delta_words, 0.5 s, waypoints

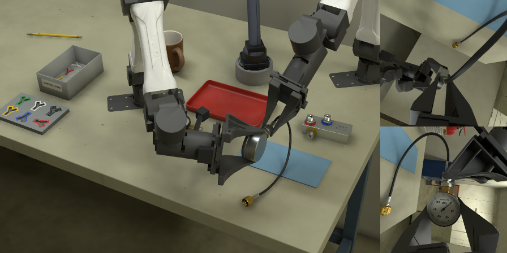R 107 829 982, 99 13 -9, 15 -95 28, 62. L 140 832 1036, -54 50 -68, 84 26 -48, 19. Camera 969, -2 62 78, 100 3 0

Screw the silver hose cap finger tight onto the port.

R right 0 tipaway 0 close 5 L right 1 tipnear 23 ccw 2 tipright 41 close 5
